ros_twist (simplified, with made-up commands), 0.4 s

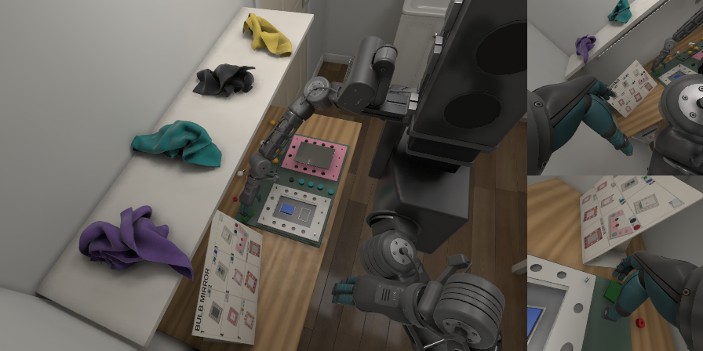R 536 45 74, -1 1 -100, 29 96 1, 70, tips 15 4 124, 24 89 125, 7 89 125, -10 40 66. L 72 374 574, 0 0 -100, -100 0 0, 96, tips 15 12 123, 21 -106 124, 4 -106 125, -13 -107 122. Base. Camera 159 537 1250, 28 -47 -84, -93 -36 -11

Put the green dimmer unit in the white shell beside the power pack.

right_twist: {linear: {x: 0.071, y: 0.033, z: -0.036}, angular: {x: 0.00, y: 0.01, z: -0.15}}
right_gripper: {position: 0.070}
right_thumb: {thumb_x: 0.000, thumb_y: 0.000, thumb_z: 0.000}
right_index: {index_x: 0.000, index_y: 0.000, index_z: 0.000}
right_middle: {middle_x: 0.000, middle_y: 0.000, middle_z: 0.000}
right_ring: {ring_x: 0.000, ring_y: 0.000, ring_z: 0.000}
left_twist: {linear: {x: 0.000, y: 0.000, z: 0.000}, angular: {x: 0.00, y: 0.00, z: 0.00}}
left_gripper: {position: 0.096}
left_thumb: {thumb_x: 0.000, thumb_y: 0.000, thumb_z: 0.000}
left_index: {index_x: 0.000, index_y: 0.000, index_z: 0.000}
left_middle: {middle_x: 0.000, middle_y: 0.000, middle_z: 0.000}
left_ring: {ring_x: 0.000, ring_y: 0.000, ring_z: 0.000}
cmd_vel: {linear: {x: 0.000, y: 0.000}, angular: {z: 0.000}}
